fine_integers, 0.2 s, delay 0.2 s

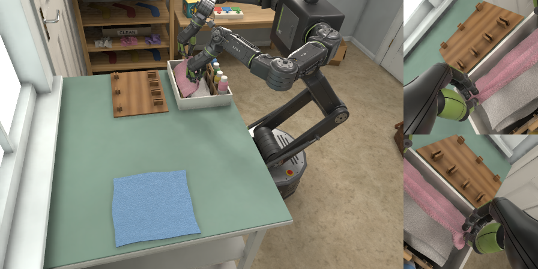R 515 -100 916, -12 0 -99, 98 18 -12, 0, tips 15 42 123, 25 57 126, 4 53 125, -10 43 56, -22 42 51. L 515 103 917, -12 1 -99, -98 16 12, 2, tips 17 -42 122, 24 -59 125, 6 -58 125, -10 -43 56, -22 -42 51. Base. Camera 803 1179 1682, -21 -68 -70, -97 23 7
51500,-9963,91591,-19458,-23428,1239,0,1519,4233,12318,2461,5715,12573,397,5319,12453,-997,4269,5604,-2173,4155,5111,51497,10331,91717,19776,-23192,-1317,163,1681,-4180,12232,2385,-5869,12490,555,-5816,12469,-1019,-4286,5588,-2192,-4155,5096,0,0,0

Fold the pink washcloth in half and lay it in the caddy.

49839,-10015,90875,-19297,-23240,1455,0,1849,6535,11246,2076,4224,11992,496,4311,11870,-1012,4283,5561,-2118,4086,5144,49764,10307,90934,19619,-23009,-1531,0,1826,-6275,11248,2170,-4628,12006,524,-4596,11878,-1063,-4256,5601,-2157,-4154,5103,-1,10,1
